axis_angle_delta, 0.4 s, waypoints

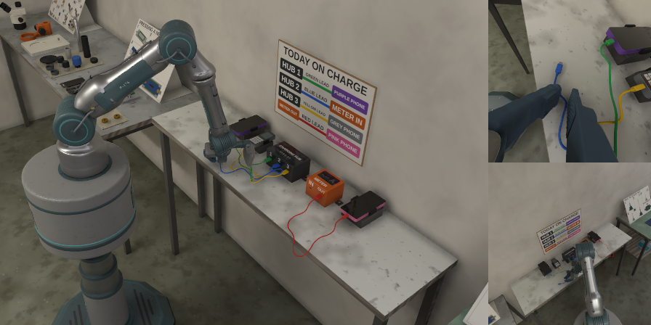R 523 48 876, 17 62 -76, 97 -26 0, 16. Base. Camera -7 -1445 2024, 31 74 -59, 92 -38 1

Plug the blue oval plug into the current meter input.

position: 0.2 0.2 2.3; rotation: -0.24 0.79 0.57 0.1
base: 0.0 0.0 0.0
